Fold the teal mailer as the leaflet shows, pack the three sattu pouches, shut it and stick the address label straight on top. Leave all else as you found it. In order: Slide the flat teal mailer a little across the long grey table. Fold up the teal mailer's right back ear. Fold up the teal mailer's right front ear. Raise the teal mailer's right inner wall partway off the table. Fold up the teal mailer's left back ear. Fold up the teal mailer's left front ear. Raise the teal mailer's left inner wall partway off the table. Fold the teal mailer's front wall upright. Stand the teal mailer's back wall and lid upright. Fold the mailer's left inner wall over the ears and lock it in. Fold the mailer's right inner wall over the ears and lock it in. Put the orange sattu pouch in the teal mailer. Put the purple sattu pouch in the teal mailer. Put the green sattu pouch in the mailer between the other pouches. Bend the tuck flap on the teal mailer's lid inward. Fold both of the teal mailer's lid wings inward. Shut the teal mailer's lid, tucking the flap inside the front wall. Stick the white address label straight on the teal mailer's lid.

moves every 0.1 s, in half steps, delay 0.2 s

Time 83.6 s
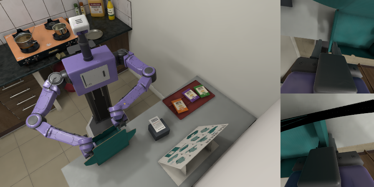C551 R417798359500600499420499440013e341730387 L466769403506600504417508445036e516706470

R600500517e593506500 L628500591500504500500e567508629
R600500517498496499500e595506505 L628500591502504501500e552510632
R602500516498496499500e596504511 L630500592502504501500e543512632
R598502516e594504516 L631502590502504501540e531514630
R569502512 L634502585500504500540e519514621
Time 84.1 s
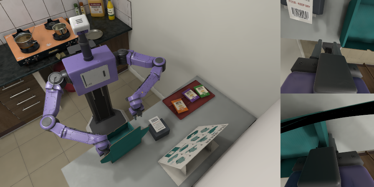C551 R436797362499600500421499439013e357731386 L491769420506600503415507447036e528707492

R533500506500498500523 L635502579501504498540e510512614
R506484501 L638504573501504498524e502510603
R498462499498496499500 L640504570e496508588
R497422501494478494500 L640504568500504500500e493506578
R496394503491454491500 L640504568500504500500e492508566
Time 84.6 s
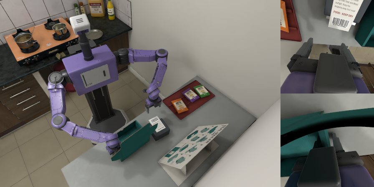C551 R450796364499600499422499437036e370731388 L523769439506600503413507450094e533710522

R492374502488438489500 L640504570500504500500
R485374499488432489504 L638504569501504498500
R466386484486430488500e437466487 L632514566501504498500
R443406467488430489500e421480492 L622530560
R419420452488430489500e406496498 L597566552500504500500
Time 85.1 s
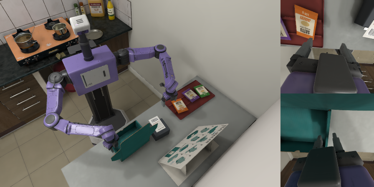C551 R449776364507600493445498417040e363723385 L551770452505600503412506453094e532711532

R406430443488432489500e399494503 L570590539
R400434440485432490500e400500510 L539578525
R406438443487436491500
R433454460490454493500
L498502499
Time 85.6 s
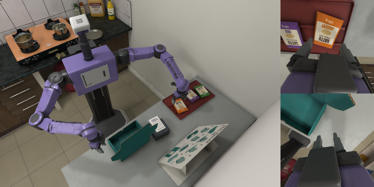C551 R430756354521597490498490401040e339721385 L572784463504600504411506455094e531713534

hold
hold
hold
hold
hold
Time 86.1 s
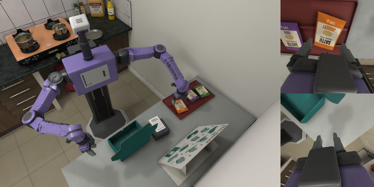C551 R424752350525596491513487402040e335720386 L572785463505600503411506455094e531713534

R497498501 L497498501
R498496504 L498498504
R499494506 L497498505
R498494508 L497496505
hold
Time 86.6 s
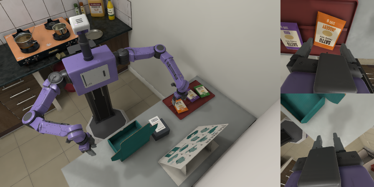C551 R424751351525596491513487402040e335720386 L571784463505600503411506455094e531713535

R498498504
hold
hold
R499500502 L499500502
R497500505 L497500505 B502500500
R493500510 L493500510 B505500501
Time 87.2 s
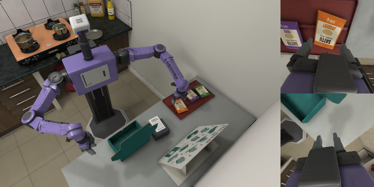C551 R424750352525596491513487402040e335720386 L571784464505600503411506455094e531713535

R490500515 L490500515 B509500501
R490502519 L488500518 B511500501
R486500522 L487500525 B513500501
R483500527 L483500527 B515500501
R480498530e476500507 L482500529 B516500501
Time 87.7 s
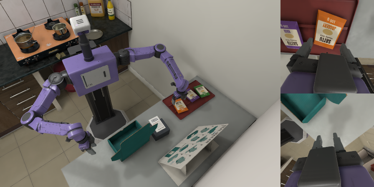C551 R424750351525596491513487402040e334719384 L571784464505600503411506455094e531713536

R479500532e477506508 L480500528 B516500501
R480502530e475504509 L483500527 B515500501
R480500528 L482498525500502500500 B514500501
R484500526 L485500524 B513500501
R485498519 L486500518 B510500500
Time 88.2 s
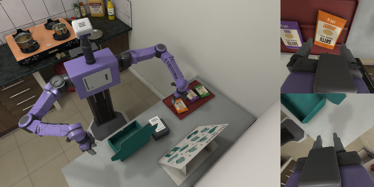C551 R424750351525596491513487402040e333720379 L571784464505600503411506454094e533713537

R490500515 L489500512 B507500500
L494500508 B504500500
hold
hold
hold
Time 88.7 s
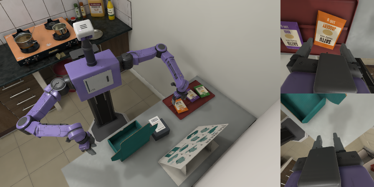C551 R424751351525596491513487402040e332719377 L571784464505600503411506455094e533713537

hold
L509524500497500505500
L516550500494500511500
L516570500494500511500
L510568498
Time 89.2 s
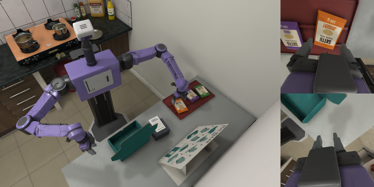C551 R424750351525596491513487402040e332719377 L572787464503600502411503455094e534713536

L503552499
L500530500498500499460
L499510502498500499490
L501506503500500500490
L502502501500500500490
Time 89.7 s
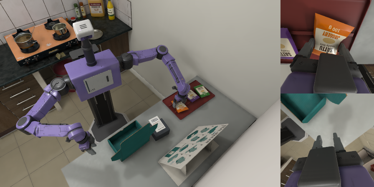C551 R424750351525596491513487402040e332719377 L573797464500600500411500455084e535714533

L502500501500500500490
L500498500501500498490
L499498502501500498490
L500500500503500499490
L502500501500500500490
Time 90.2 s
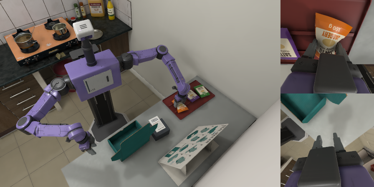C551 R424751351525596491513487402040e332719377 L573797464500600499411500455059e535714533

L502500501500500500490
L500500500500500500490
L500500500500500500490
L500500500500500500490
L500500500500500500490
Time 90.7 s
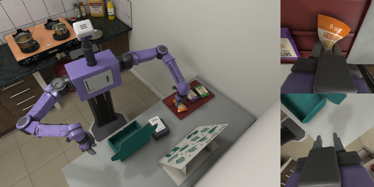C551 R424750351525596491513487402040e332719377 L573797464500600500411500455036e535714533

L500500500500500500490
hold
L500500500500500500496
hold
L502502501
